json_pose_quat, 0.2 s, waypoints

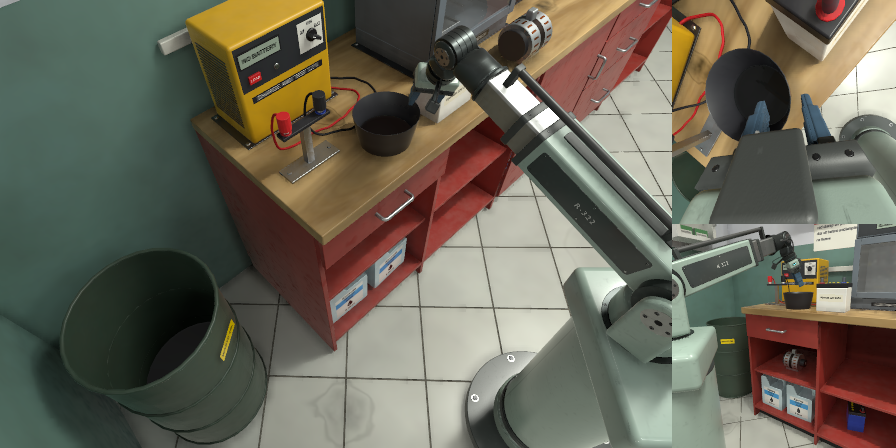R 455 -525 1004, 17 -43 -89, -98 -2 -18, 46. Camera 590 361 1682, 8 -59 -80, -100 -5 -6
{"arm": {"position": [0.455, -0.525, 1.004], "rotation": [0.093, 0.679, -0.694, 0.219], "gripper": 0.046}}

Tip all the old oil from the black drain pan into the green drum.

{"arm": {"position": [0.449, -0.532, 1.003], "rotation": [0.096, 0.676, -0.696, 0.221]}}
